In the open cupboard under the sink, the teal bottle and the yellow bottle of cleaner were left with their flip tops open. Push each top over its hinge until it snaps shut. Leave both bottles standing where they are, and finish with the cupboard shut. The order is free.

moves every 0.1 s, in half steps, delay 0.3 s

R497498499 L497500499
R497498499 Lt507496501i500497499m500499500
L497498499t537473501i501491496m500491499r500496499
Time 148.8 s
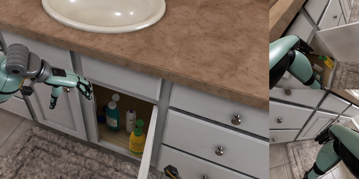C547 R555666305500600500592500538096t515488623i521606624m504606625r487607622e543616213 L456663386500600501408501461096t515512623i521394624m504394625r487393622e375672375

Lt558443487i503475486m500478495r499487495
Lt549419467i505470479m500461483r497472485
Lt509413453i505473478m500465479r496470480
Lt485440464i503484485r496479484
Lt480470482i501495495m500492492
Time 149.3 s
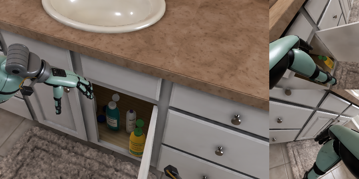C547 R555666305500600500592500538096t515488623i521606624m504606625r487607622e543616213 L456663386500600501408500461081t566474619i523378616m504377623r487384618e375672375

Lt490492496i500501500m501498498
Lt496498500i498520512m501511509r500505504
Lt501502502i497542511m501537517r502523513
Lt504504503i497550501m500553510r503546512
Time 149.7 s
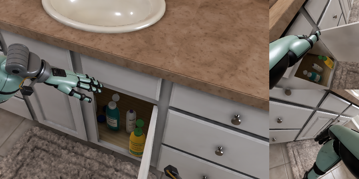C547 R555666305500600500592500538096t515488623i521606624m504606625r487607622e543616213 L456663386500600501408500461031t561400576i527360601m504348603r483357600e375672375

Lt505505503i498537493m500551498r503548503
Lt504503500m500530493r502536494
Li500506497r501517494
Lt501501500m500504498r501508497
